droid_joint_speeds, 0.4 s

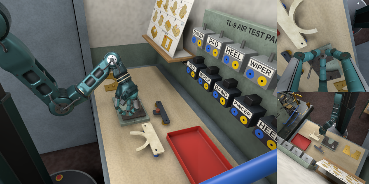R joints -30 14 114 -37 -105 -133, 436 136 114, 0 0 -100, -83 55 0, 17, tips 0 -16 152, 14 8 152, -15 9 151. Torso joints 749. Base. Camera 519 -482 655, -5 82 -57, 100 7 1

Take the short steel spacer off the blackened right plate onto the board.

[0.10, -0.22, 0.00, -0.18, -0.12, 0.49, 0.99, 0.000, 0.000, 0.000, 0.000, 0.000, 0.000, -0.002, 0.000, 0.002, 0.000, 0.000, 0.000, 0.000]
